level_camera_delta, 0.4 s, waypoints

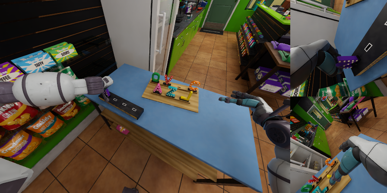R 458 398 343, -49 37 79, 87 20 45, 119, tips 21 -14 152, 30 130 154, 6 130 155. L -316 505 530, -59 73 35, -49 1 -87, 16, tips 20 -35 153, 35 -71 156, 8 -71 155. Base. Head 14 49. Camera 625, 0 76 65, 100 0 0

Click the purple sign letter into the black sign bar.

R500500500500500500500t500500500i500500500 L500484500500500500514t500507499i500488499m500488499 B500500500 E500500
